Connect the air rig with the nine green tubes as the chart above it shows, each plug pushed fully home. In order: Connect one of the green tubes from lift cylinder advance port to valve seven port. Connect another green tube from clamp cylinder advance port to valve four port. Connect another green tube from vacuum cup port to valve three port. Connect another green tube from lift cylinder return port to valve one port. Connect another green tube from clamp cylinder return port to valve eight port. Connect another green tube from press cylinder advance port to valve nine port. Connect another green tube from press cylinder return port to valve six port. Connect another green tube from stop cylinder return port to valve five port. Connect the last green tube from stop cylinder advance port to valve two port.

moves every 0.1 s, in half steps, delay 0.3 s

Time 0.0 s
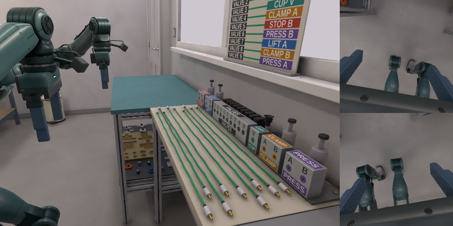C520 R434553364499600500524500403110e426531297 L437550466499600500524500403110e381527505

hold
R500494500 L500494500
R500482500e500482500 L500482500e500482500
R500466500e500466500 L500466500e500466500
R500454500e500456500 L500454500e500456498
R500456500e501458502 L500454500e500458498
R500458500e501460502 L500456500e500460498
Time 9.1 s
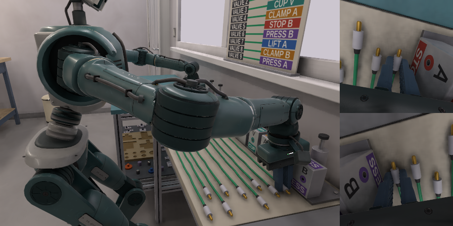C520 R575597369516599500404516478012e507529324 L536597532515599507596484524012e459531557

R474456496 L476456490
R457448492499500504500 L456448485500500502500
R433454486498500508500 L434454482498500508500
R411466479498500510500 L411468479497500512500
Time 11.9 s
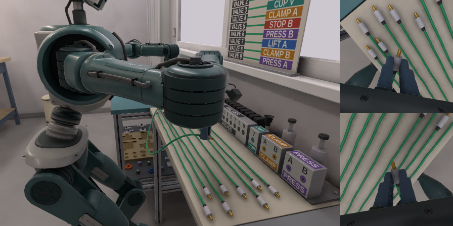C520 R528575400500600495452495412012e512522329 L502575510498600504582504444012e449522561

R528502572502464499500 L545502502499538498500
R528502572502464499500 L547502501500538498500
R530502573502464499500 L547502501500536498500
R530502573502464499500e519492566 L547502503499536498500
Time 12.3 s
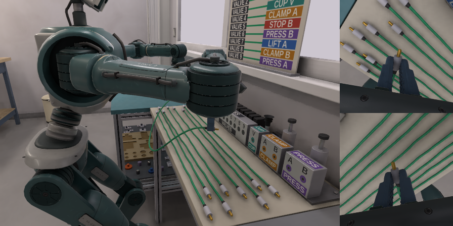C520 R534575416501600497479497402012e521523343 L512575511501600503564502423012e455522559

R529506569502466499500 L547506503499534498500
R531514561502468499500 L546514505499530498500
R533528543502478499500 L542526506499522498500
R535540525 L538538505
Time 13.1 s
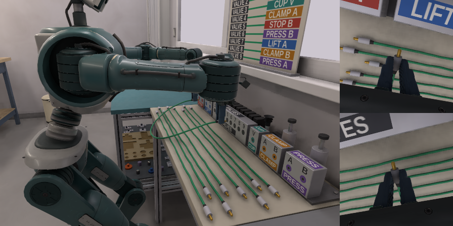C520 R548581442503600500523500403012e528525369 L532581512504600500524499403012e466526553

hold
hold
hold
R510500502 L512500503e510490494
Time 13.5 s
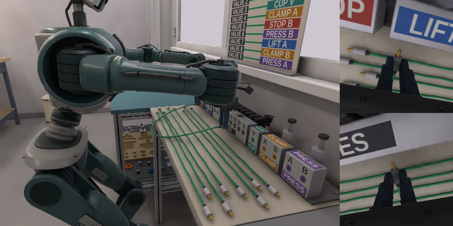C520 R551586442503600501523500403012e528527370 L535586513504600500524499403012e468528552

R519500505 L521500505e517490490
R519502505 L521500505e513500491
R518500504 L518500504
R514500503 L514500503
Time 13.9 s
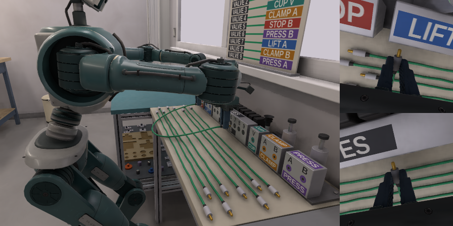C520 R553586443503600501523500403012e528527371 L536586513504600500524499403012e468527552

R512502503 L512502503
R514500503 L514500501
R518500504 L517500506
R521500505 L521500507
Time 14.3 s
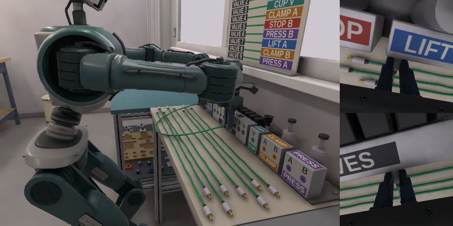C520 R556586444503600501523500403012e528527373 L540586514504600500524499403012e471527550

R521500505 L523500508
R521500505 L521500505
R518500504
R506500501 L508500502501500496500
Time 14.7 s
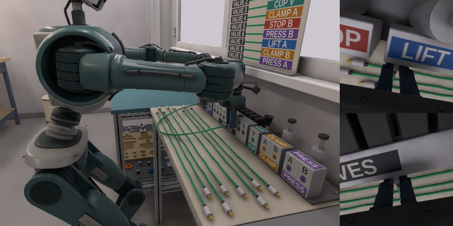C520 R558586444502600500523499403012e528527375 L542586514502600500524499403012e473527548

R502500500 L501500502
R498500500 L500500500
R496500499 L498500500
hold
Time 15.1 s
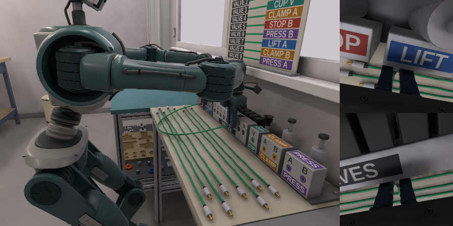C520 R559586444503600500523500403012e528527376 L543586515503600500523499403012e474527548

hold
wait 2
L494500499
hold
hold
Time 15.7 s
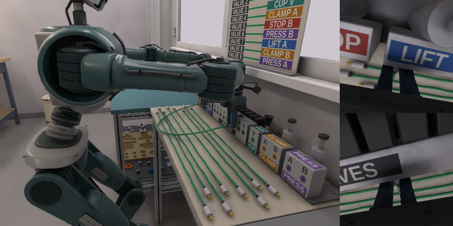C520 R559586444504600501523500403012e528527374 L543586515504600500524499403012e473527548

L502500500
L508500502
L510500502
hold
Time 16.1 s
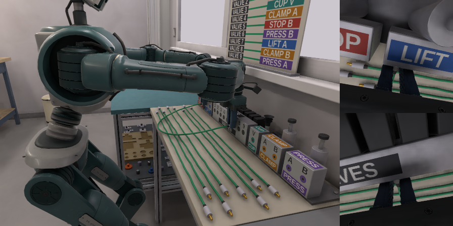C520 R559586444504600501523500403012e528527374 L543586515505600500524499403012e472527549

R496500499500498502500 L501500502
R496500499500498502510 L498500500501500496510
R496500499500500502508 L496500499500500498508
hold
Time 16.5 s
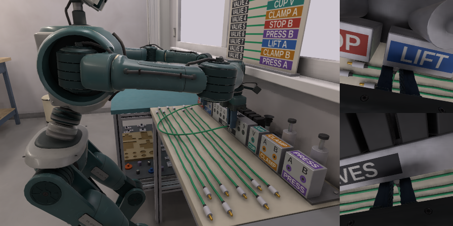C520 R559586444504600501523500403012e528527374 L543586515503600500523499403012e473527548

hold
R498496500 L500498500
R494480499 L494482499
R488464497500502500500 L488466497500498500500
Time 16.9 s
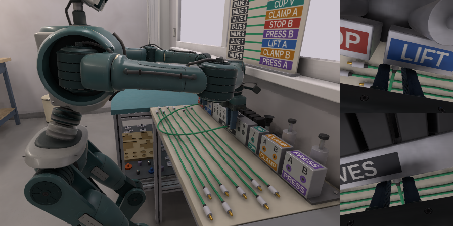C520 R559586444503600501523500403020e528527374 L542586514504600500523499403020e473527548

R477454492499514498500 L484466498502488499500
R470454487499526496500 L484474498502476499500
R478464472499532496500 L486478497502468499500e492486506
R490476455499536496500 L488482497503464497500e492486506
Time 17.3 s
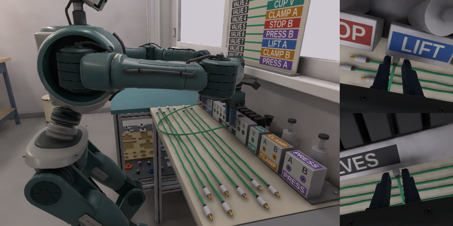C520 R557581444504600501521500402020e528525373 L540581514504600500525499403020e472526549

R504488441499536496500 L488486499503464497500
R512496431499536498500 L487490501502466499500
R513500427499536498500 L489492504503466497500
R513502427499536496500 L490496508503464497500
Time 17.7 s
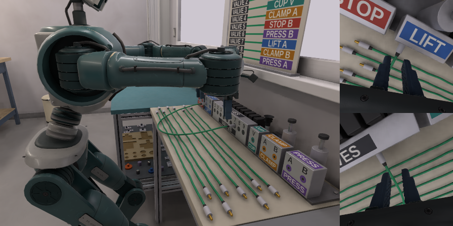C520 R553574436507600499496499400020e527521366 L537577514506600504548501412020e470523551

R513500427499536496500 L489500512502464499500
R515500430499536496500 L489504514502464499500
R515500428499536496500 L490508516503464497500
R513500427499536496500 L490510518503466497500
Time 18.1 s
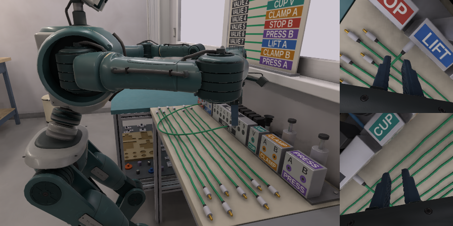C520 R556573420510599495468499405020e525520353 L535575515507599508570501429020e468523552

R513500427499536496500 L490512518503466497500
R515500428499536498500 L491514520503464497500e493498504
R515502428497536497500 L493514521503464497500
R513504429497536495500 L493514521503464497500
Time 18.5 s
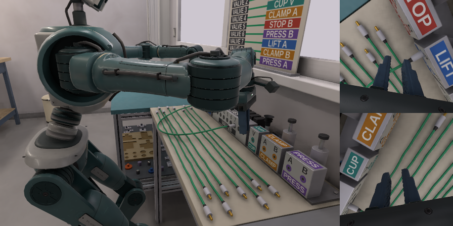C520 R559573404511599492443500418020e520520342 L533577519506599512587501450020e466524553

R512510431499536496500 L491514520503464497500
R516516434499536496500 L491512520503466497500
R515522436499536496500 L491514519502466499500
R515530438499536496500 L491514519502464499500
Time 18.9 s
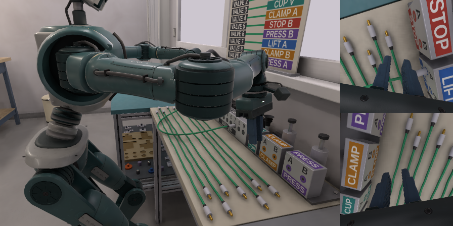C520 R562574388511599487423501437020e515521333 L531581523505599516597499477020e464524554

R514534440497536495500 L491512520503464497500
R513536446499534496500 L491512519503466497500
R512530458499526496500 L494512517502472499500
R509522469499518498500 L495510513502478499500
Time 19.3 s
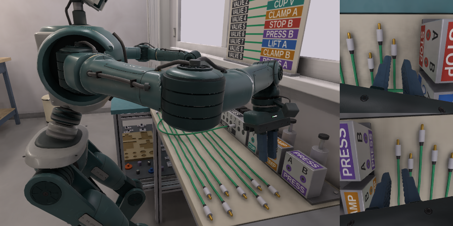C520 R565580374510598484408503461020e510522327 L529583528502598519600497504020e463526555

R504510484 L496504507502488499500
R501502496500502500500
L500500500500500500500
hold
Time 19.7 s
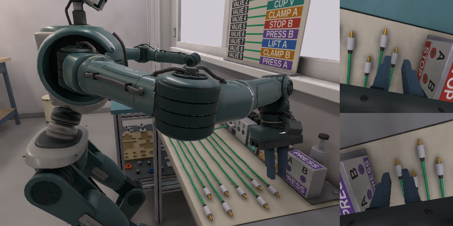C520 R567586365509598481403505478020e508525324 L527586531499598521597496523020e462527556

hold
hold
hold
L502500499
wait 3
R499514504 L501516496500498500500
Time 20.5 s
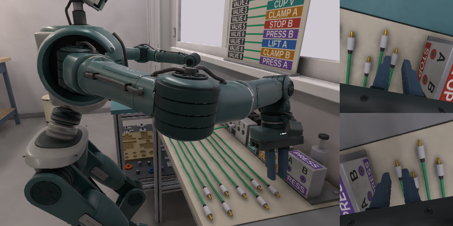C520 R567586365509598481403505478020e508525324 L527586531499598521597495524020e462527556

R498530508500502498500 L501532494500498498500e505504497
R499536506 L503536495
R497532503 L503530497
R498528500 L500528500
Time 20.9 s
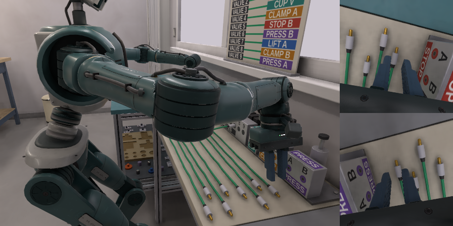C520 R567587365509598481403505478020e508525324 L528587531499598521597495524020e462528555

R500524500 L500524500
R500518500 L500518500
R500514500 L500514500
R500508500
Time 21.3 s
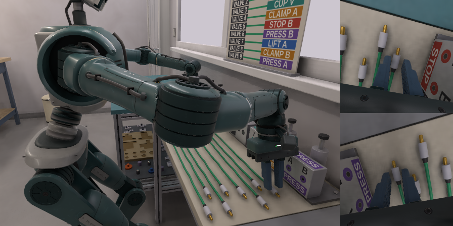C520 R567595366510598481402506479020e508528325 L528595530500598522597495524020e463529555

L500502500
hold
hold
R500502500500500500480 L500502500500500500480
hold
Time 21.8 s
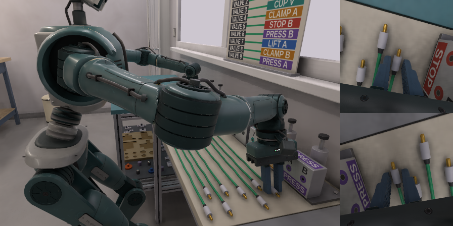C520 R567597366510598481402506479020e508529325 L528597530500598522597494524020e463531554

R502500500
hold
hold
hold
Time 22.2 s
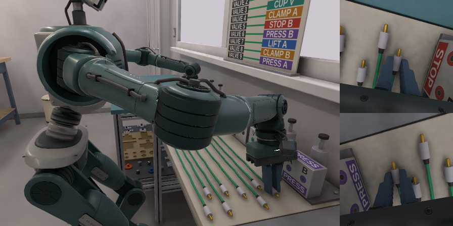C520 R567597366510598481402506479012e508529325 L528597530500598522597495524012e463531554

R500490502 L502492500
R500470502 L500472500
R488454499500500502500 L489454495498500501500
R468450495499500506500 L470450489499500506500
R444458487498500510500 L444458485498500510500
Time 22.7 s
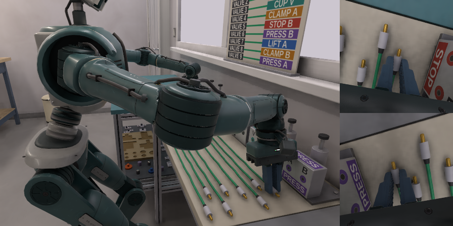C520 R567596366510598481402506479012e508529325 L528596530500598522597495524011e463531554

R416472480497498514500e467478465 L416470480497500514500
R399480476496498516500e456482459 L397480475496500518500
R391482474496500518500 L390482472495500519500
R390482472495500519500 L390482472495500519500e455486518
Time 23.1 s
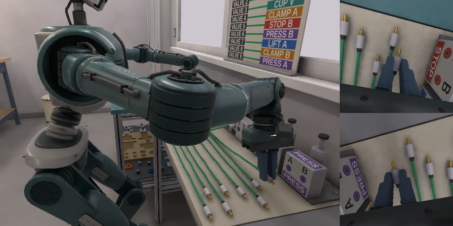C520 R560586365506598480402502478012e505525321 L521587528497598520597498524011e460527557

R389482474495500519500 L388482471495500519500
R389482474495500519500 L388482471495500519500
R390482472495500519500 L389482474495500519500
R395482475495500519500 L395482473495500519500
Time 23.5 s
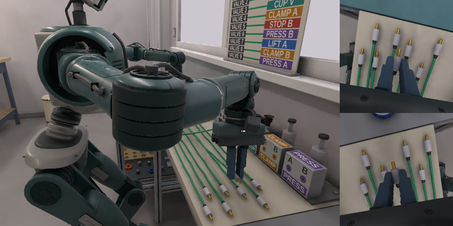C520 R537582360495597477403490477012e494522312 L498582522485597518597511524011e449525561

R404484481496500518500 L406484471496500518500
R425486494494496515500 L431486471496506516500
R448488510495486513500 L458488467497516512500
R473492520497476512500 L486490466498524510500e545494492
